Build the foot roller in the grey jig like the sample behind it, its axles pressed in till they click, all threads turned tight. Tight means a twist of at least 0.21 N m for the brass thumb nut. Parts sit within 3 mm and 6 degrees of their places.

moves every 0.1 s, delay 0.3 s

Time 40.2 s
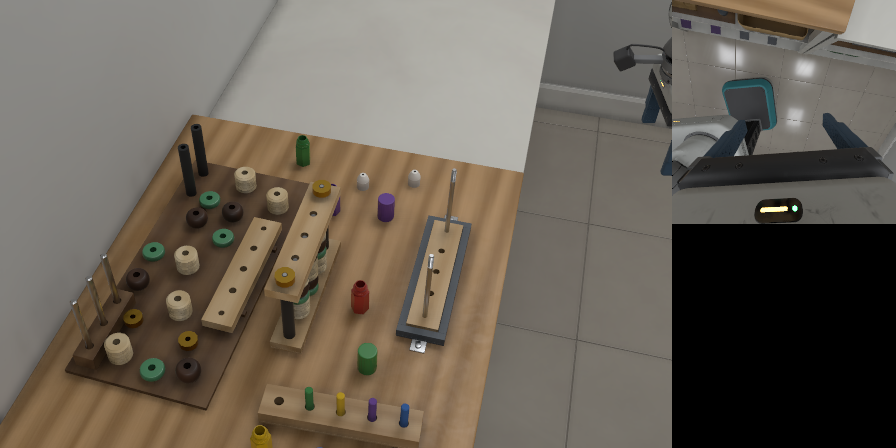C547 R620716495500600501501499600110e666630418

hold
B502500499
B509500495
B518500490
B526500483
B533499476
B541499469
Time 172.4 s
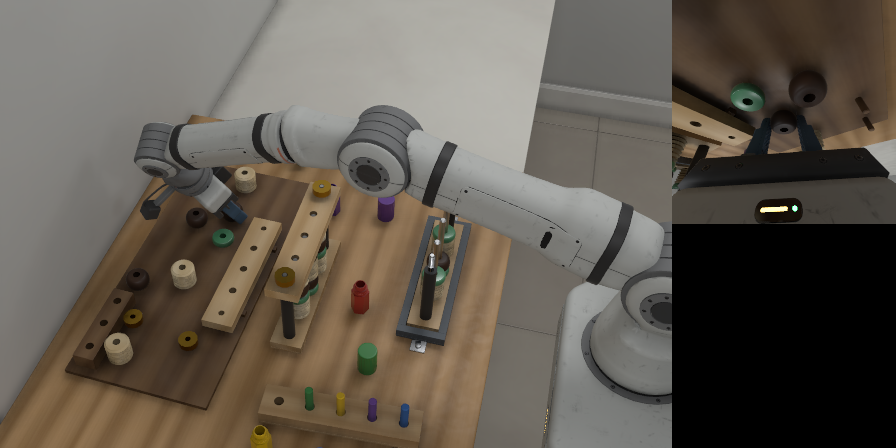C547 R453768510536588531435500576036e514687458

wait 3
R501494500
R501487500
R501475500500501500500
R503465499500503500500
R507454498500504500500
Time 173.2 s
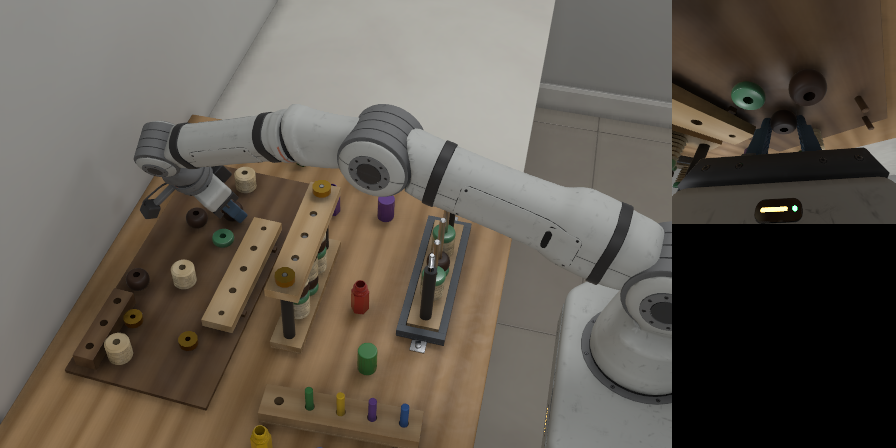C547 R453766510536588531435500576036e514687458

R513449496500504500500
R519450495500505499500
R525455494500506499500
R530463492500510499500
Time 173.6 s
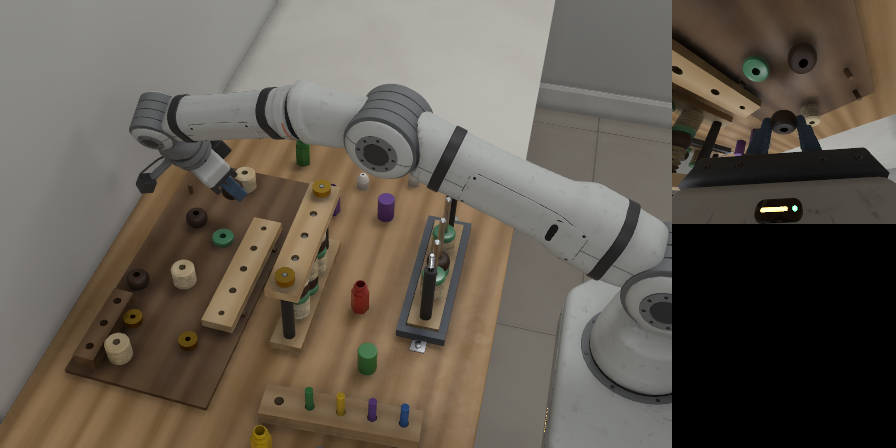C547 R455751509537588530438500579036e516678457

R533469490500514500500
R537476489500517500500
R541481489500518500500
R546487488499518499500
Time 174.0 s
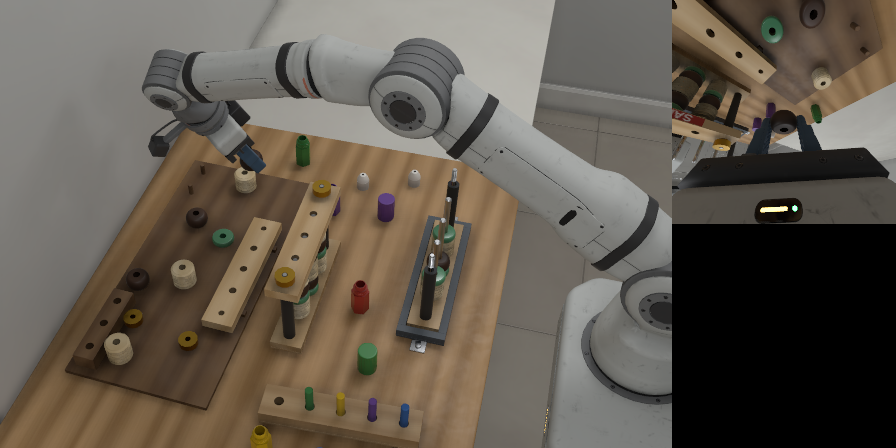C547 R466733506541588525448500585036e524660455

R549491487499518499500
R551495486500518500500
R553497485500518500500
R554499485500518500500
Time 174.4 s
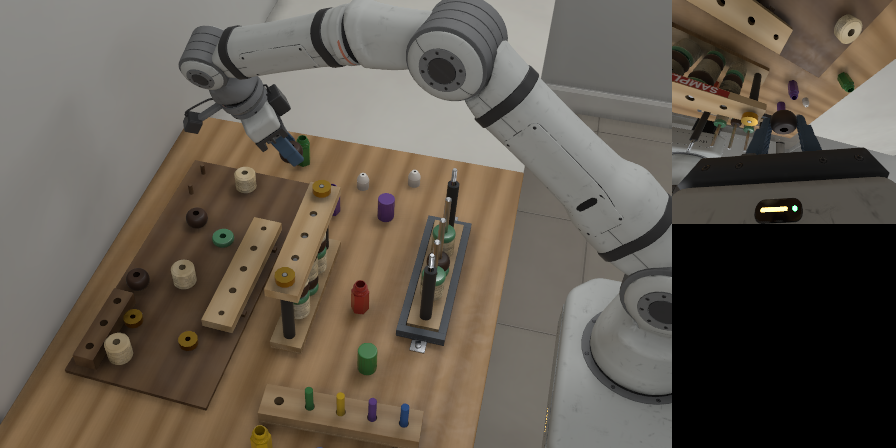C547 R484726501546588514471500596036e534645454

R553500485499517499500
R553500486499517499500
R552501485500517500500
R552504486500516500500
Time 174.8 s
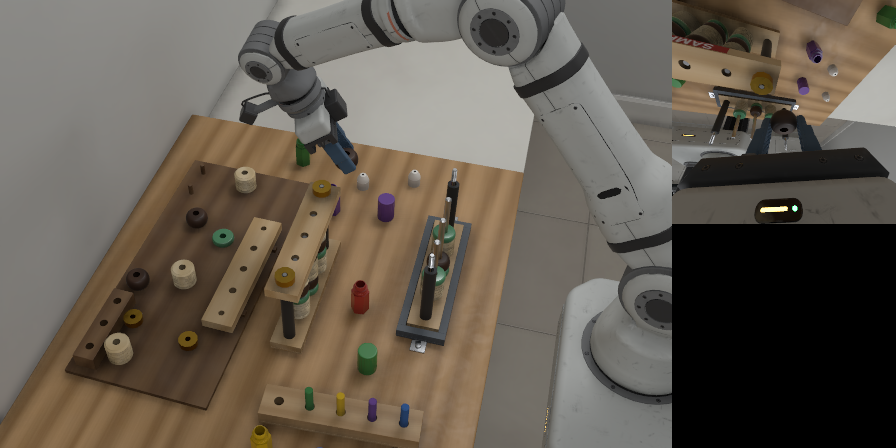C547 R506725496547588502496500600036e548632453

R550508486500515499500
R545511488500510499500
R537513490
R526511493
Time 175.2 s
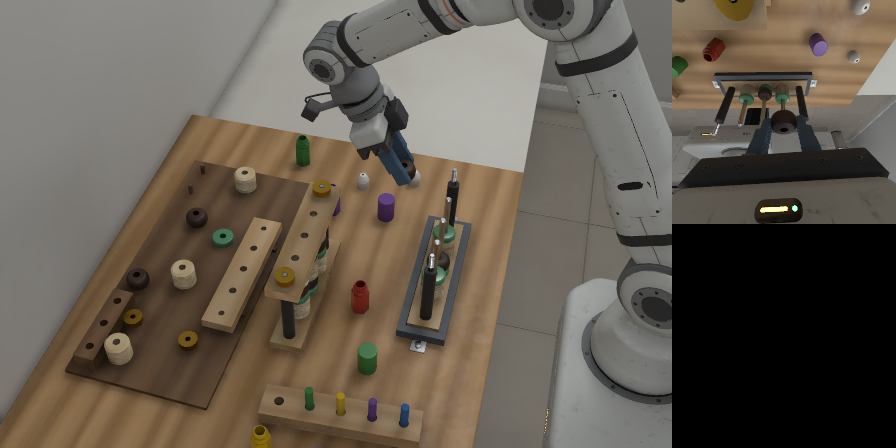C547 R528727490547588491520500598036e561622451

R515508496
R507504499
hold
hold
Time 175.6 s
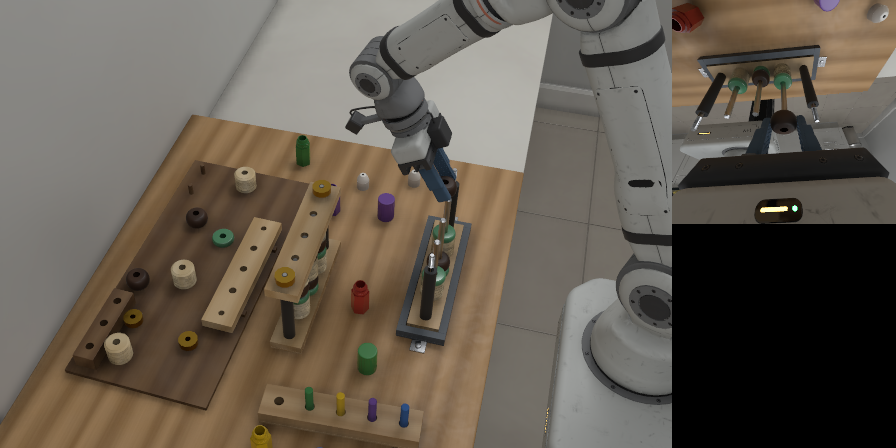C547 R542732486546588488526500597036e569618449

hold
hold
R500503500
R500507500
R500512501
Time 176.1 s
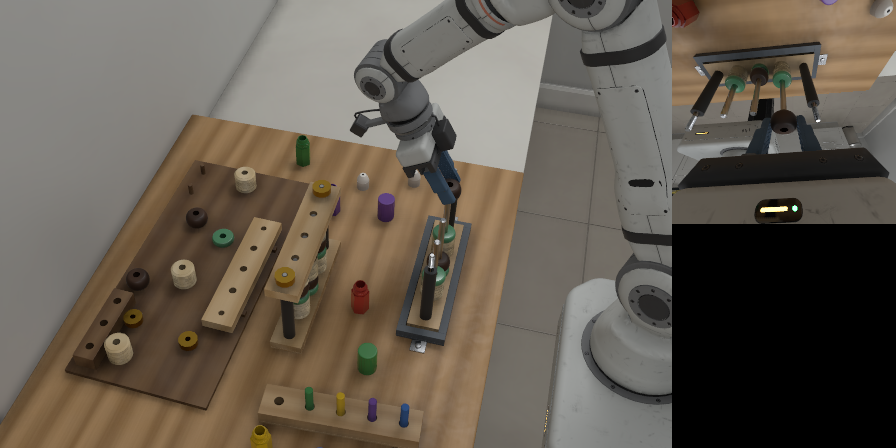C547 R543732486547588488526500597036e569618449

R500515500
R501522500
R500529500
R500532500
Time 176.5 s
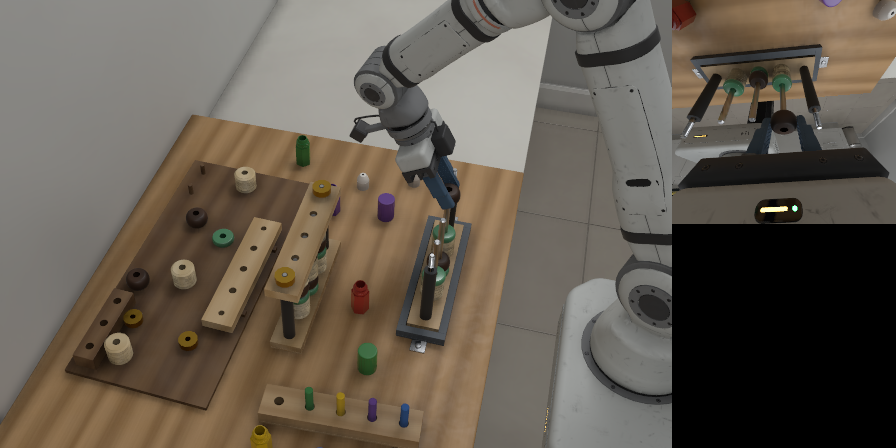C547 R543736486547588488526500597036e568619451

R500529500
R500521500
R500513500500500501510
R500506500500500500505
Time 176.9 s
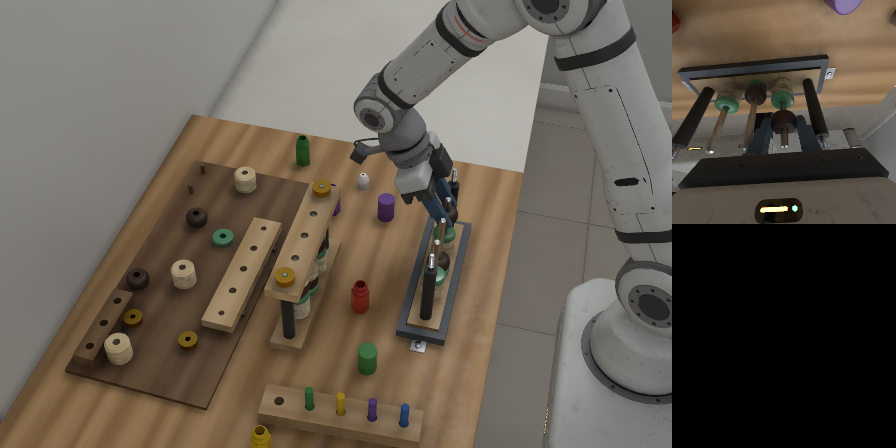C547 R543748486547587488526500597036e562624455

hold
hold
hold
hold
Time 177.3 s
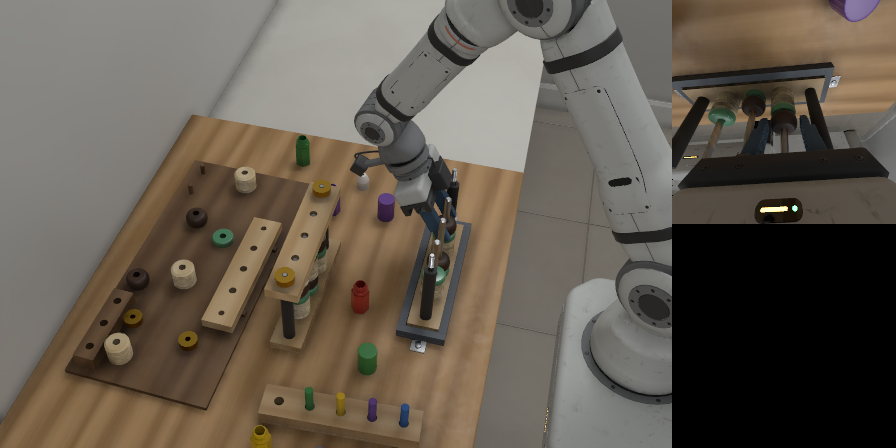C547 R543753486547588488526500597042e559627458

R500494500
R500486500
R499473500
R496463501
R491454502
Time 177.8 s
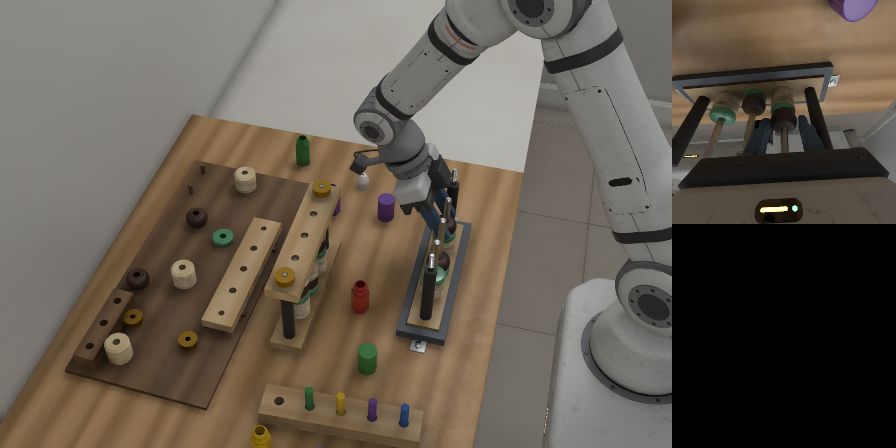C547 R543751486547588488526500597041e559626458

R485452503
R476458505
R470469504500502500505
R467482501500508500500
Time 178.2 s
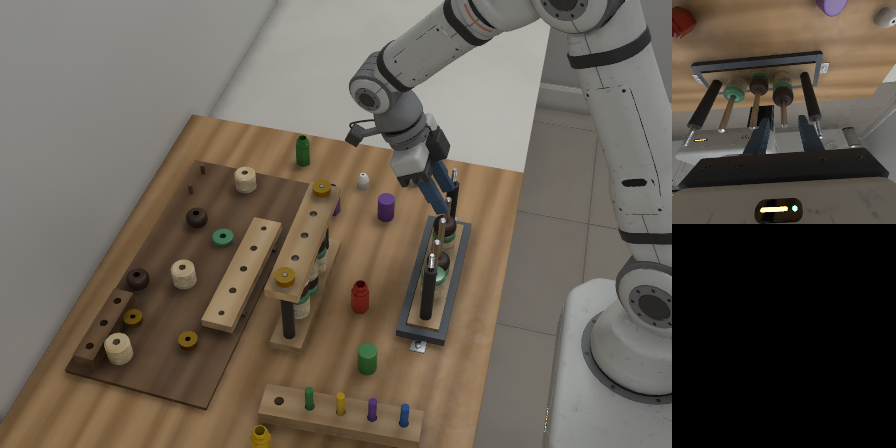C547 R540735487546588488526500597041e566621452

R466491497500515500500
R465498495499519500500
R463502493499519500500
R462504492500519500500
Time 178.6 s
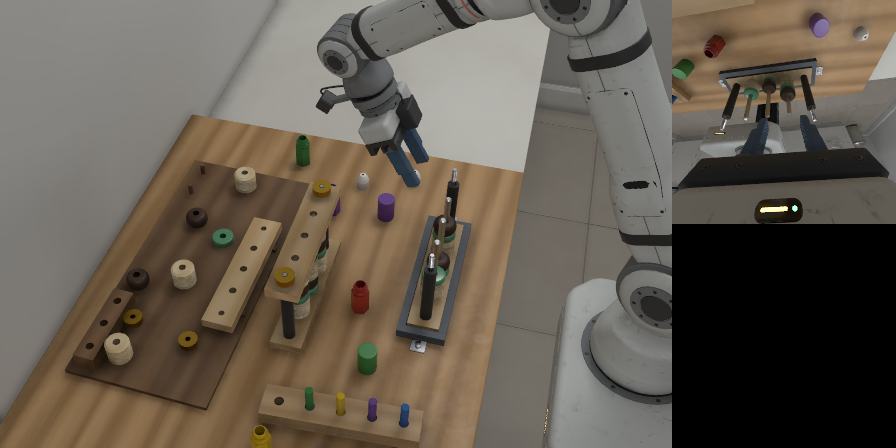C547 R528723487545588485533500594046e565620450

R462504492500519500500
R462504493500519500500
R462504494500519500500
R462503493500519500500
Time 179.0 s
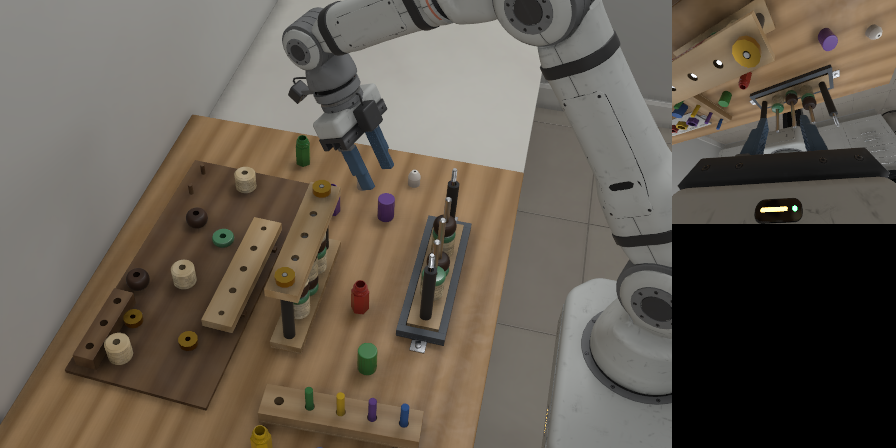C547 R512724484539588473558500582046e557626454

R462503493500519500500
R462503493500519500500
R462504493500519501500
R462504493500519501500
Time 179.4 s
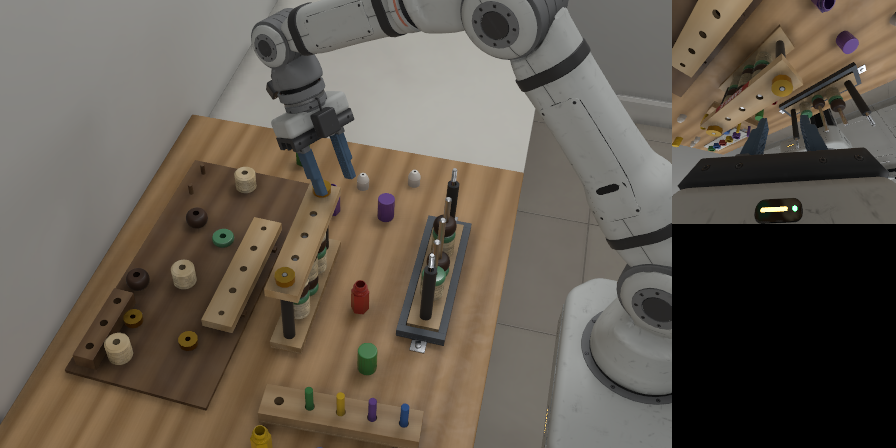C547 R496725481531588463578499563046e549632457

R461503494500519501500
R461503494500519500500
R461503494500519500500
R461503494500519500500
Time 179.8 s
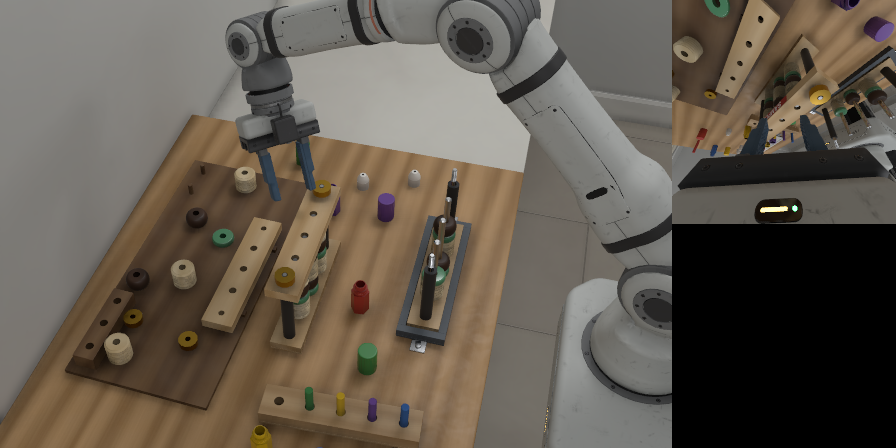C547 R480727478519588456592500539046e543639459

R461503494500519501500
R461504494500519501500
R462503495500519501500
R462503495500519500500
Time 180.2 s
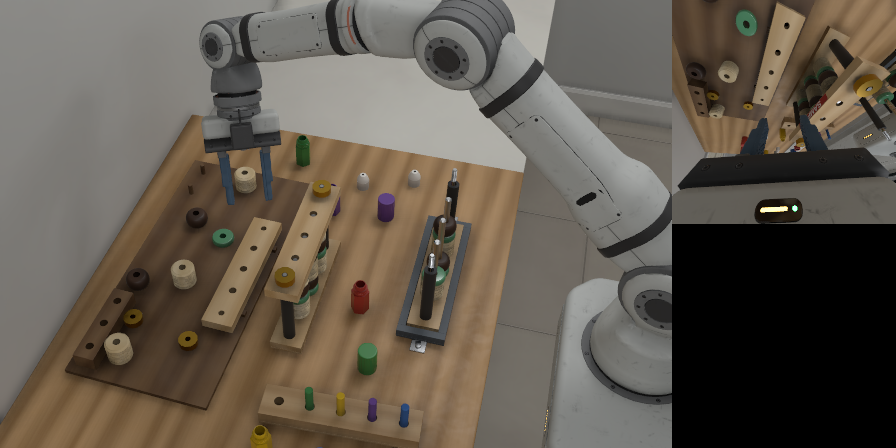C547 R463728476507588452599499513046e537645460

R461503495500519500500
R461504494500519500500
R462504496500519501500
R464505496500519501500
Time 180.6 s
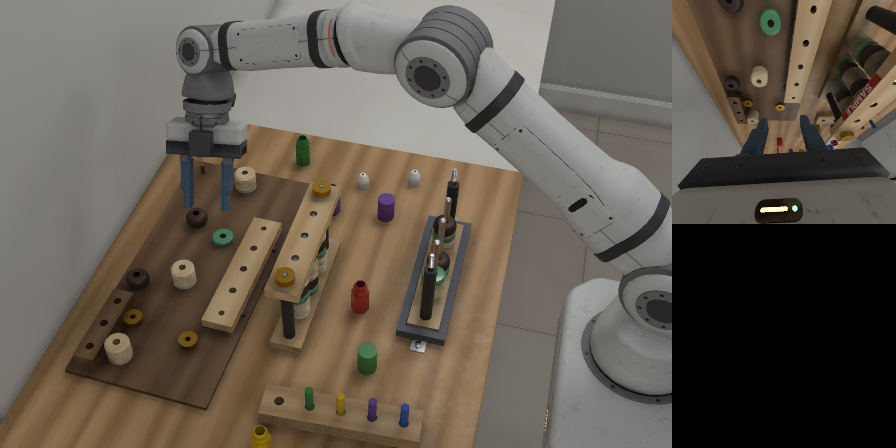C547 R447730474493588453599499485046e531652460

R466507496500519500500
R469513496500518500500
R473518498500516501500
R477527498500510501500
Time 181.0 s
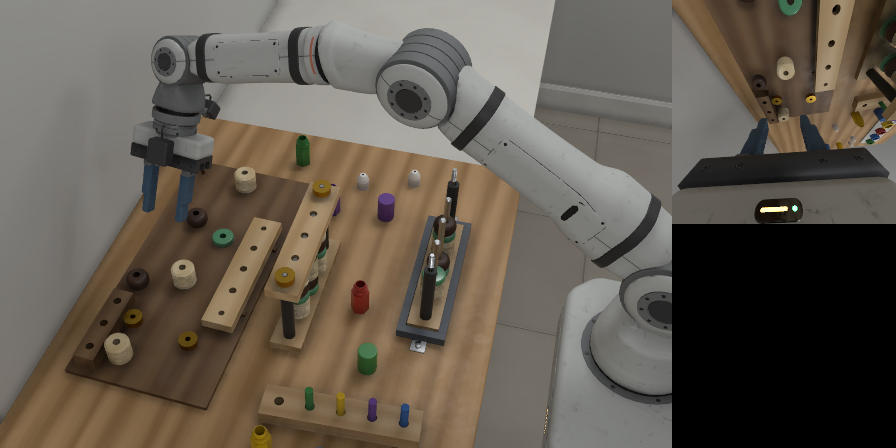C547 R432732471481588456591500459046e526659458

R480536497
R485543498
R491541499
R496529499
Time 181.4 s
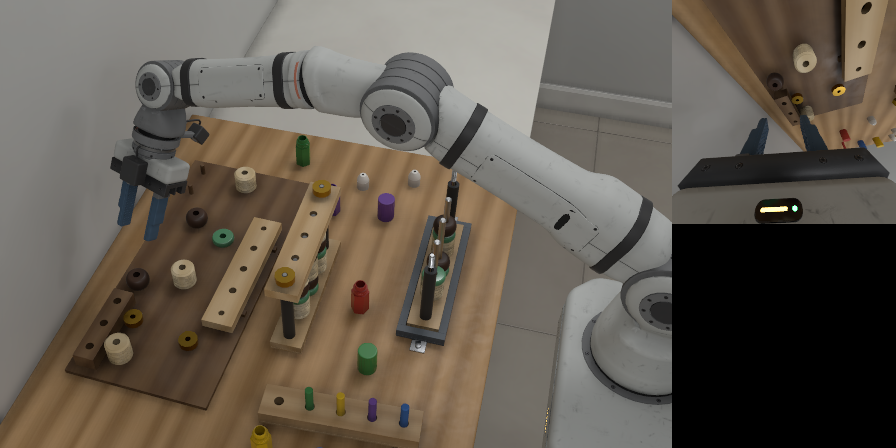C547 R421741470472588460582500443046e521667457

R498518499
R499508500
hold
R500500500
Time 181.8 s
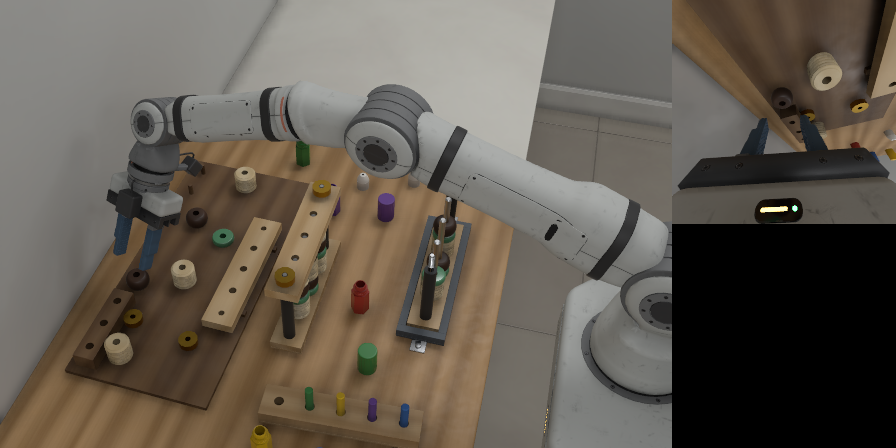C547 R417756470472587460582500443046e516679458

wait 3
R500504500
R500509500
R500518499
R500522499
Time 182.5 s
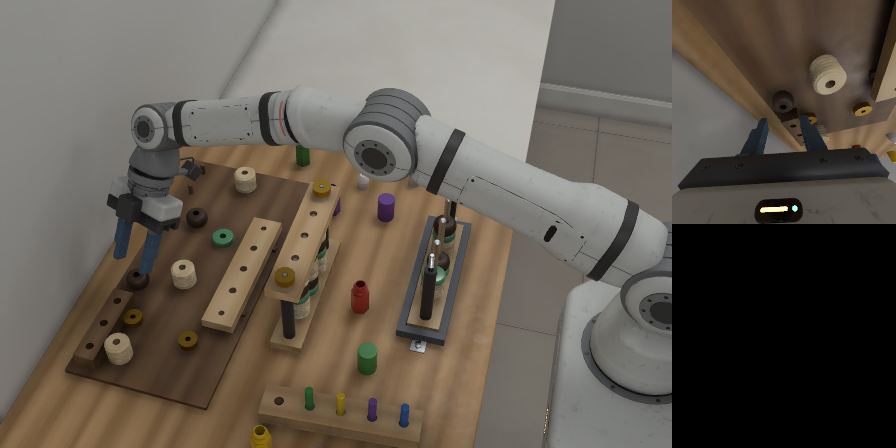C547 R417757469472587460582500443046e516681458

R500520499
R500514500
R500506500
hold
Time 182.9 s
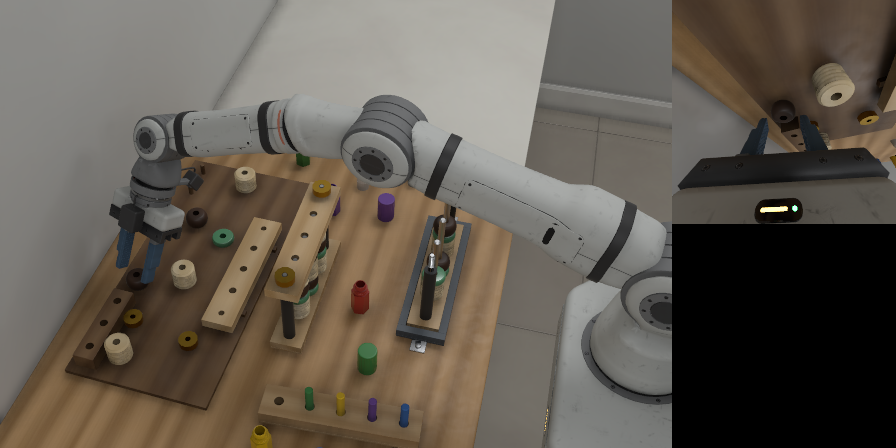C547 R417764469472587460582500443046e515684458

R500500500
R500500500501500500460
R500500500501500500460
R500499500500500500460
hold
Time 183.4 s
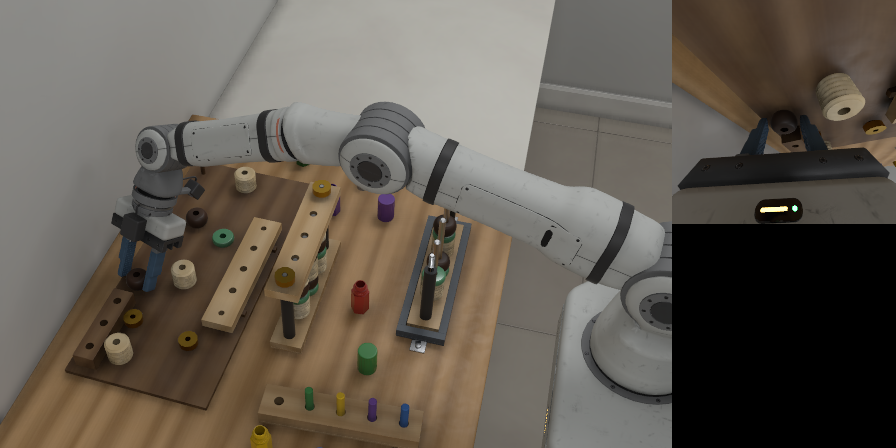C547 R417768469472587460582500443046e514687458

R501500500500500500463
hold
hold
hold
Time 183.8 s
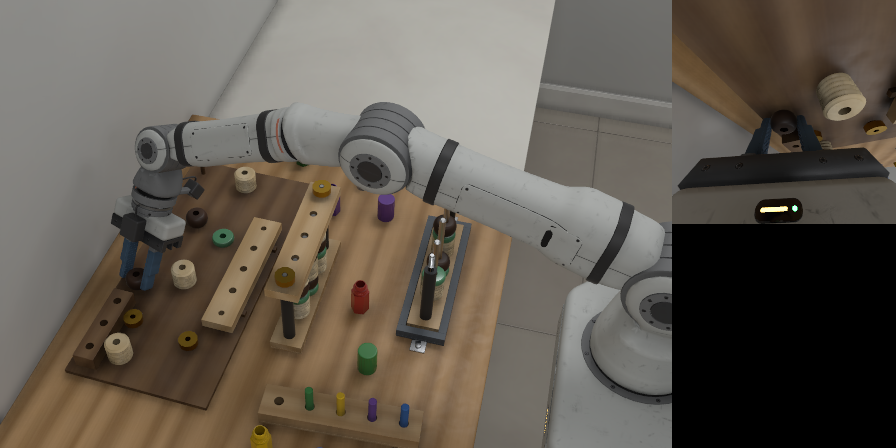C547 R416768469472588461582500443036e514687458

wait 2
R500494500
R500486500500499500500
R502472500500496500500
R505460499500493500500
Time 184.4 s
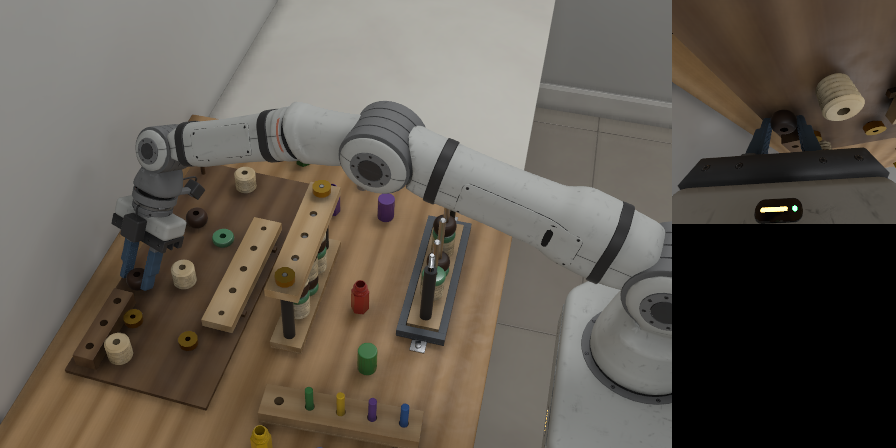C547 R417768469472588461582500443036e514686458

R511452499500491500500
R518450498500489500500
R523457498499487499500
R524466497499486499500
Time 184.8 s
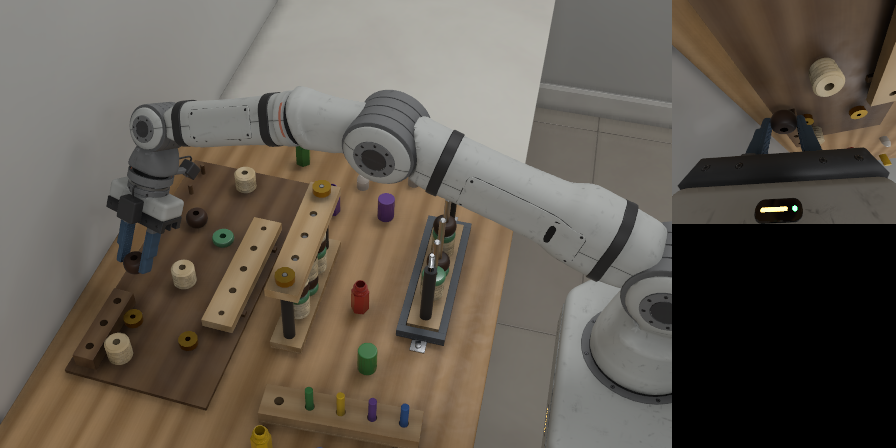C547 R418755469475588459586501448036e516681458

R525475498500485500500
R528479498500482500500
R532483497500481500500
R533486497500481500500
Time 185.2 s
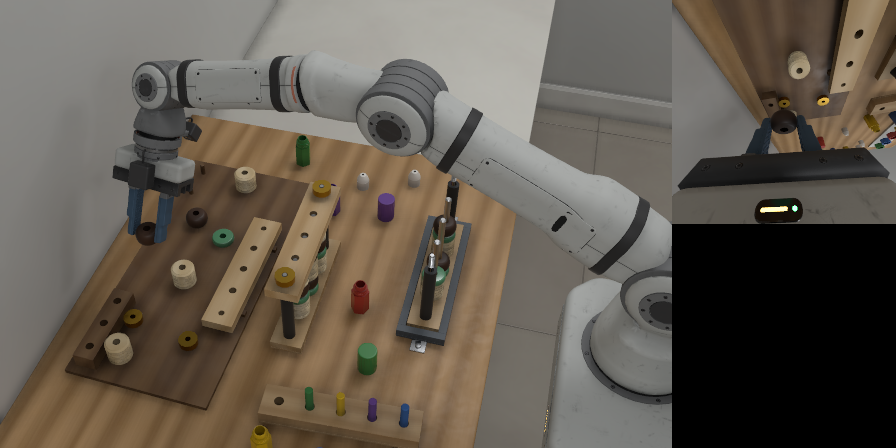C547 R427738468483588455594500465036e520669458

R536488497500481500500
R539490497500480499500
R541493497500480499500
R542494497500481500500
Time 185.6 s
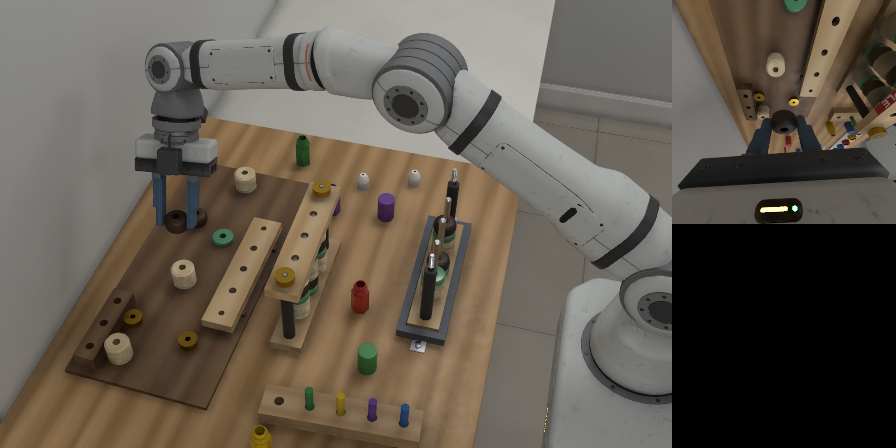C547 R440732467495588452600501491036e525660457

R544495498500481500500
R545495498500481499500
R544496498500480499500
R544496498500480500500
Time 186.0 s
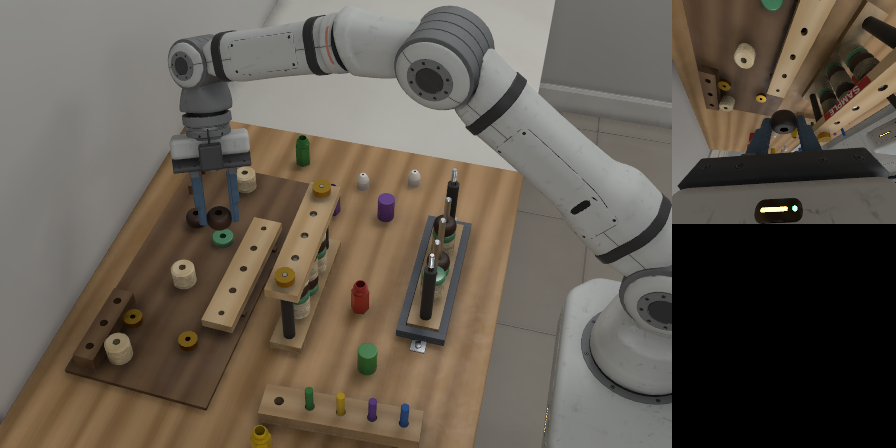C547 R457729466509588453598501520036e531649456

R544495498500481500500
R544495498500481499500
R544495498500480499500
R543496499500480500500
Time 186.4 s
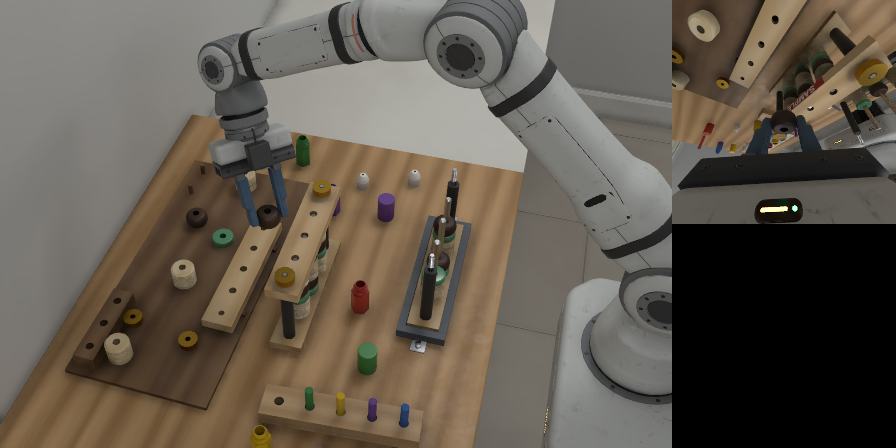C547 R476727465521588457589501546036e539639453

R543496499500481500500
R543496499500481500500
R543495499500481500500
R543495499501481500500
